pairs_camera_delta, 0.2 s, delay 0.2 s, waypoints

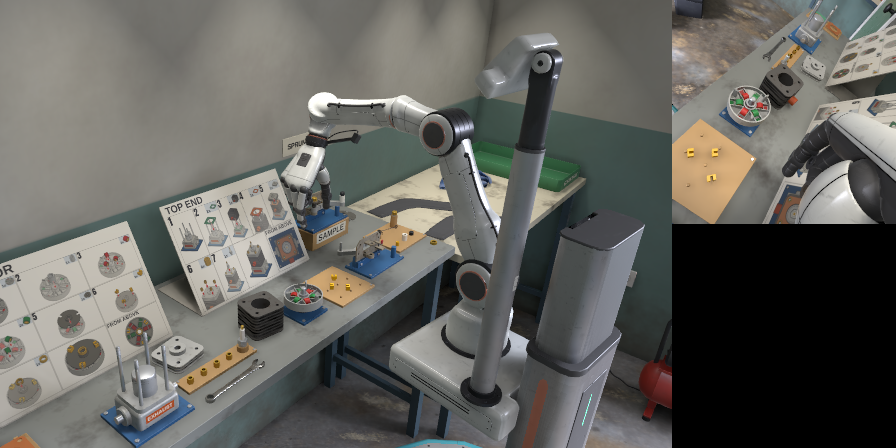R -61 -31 1655, 13 81 57, -59 53 -61, 56, tips 21 13 177, 22 119 178, 8 62 105, -14 57 94, -30 55 84. Base. Camera 875, 5 -90 -43

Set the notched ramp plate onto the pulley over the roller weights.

position x=+13 y=-22 z=+31 rotation rx=-1.5 ry=+11.7 rz=+7.8 grip=-1 thumb thumb_x=+0 thumb_y=+0 thumb_z=+0 index index_x=+0 index_y=+0 index_z=+0 middle middle_x=+0 middle_y=+0 middle_z=+0 ring ring_x=+0 ring_y=+1 ring_z=-1 little little_x=+0 little_y=+0 little_z=-1 | base forward=+0 left=+0 turn_left=+0.0
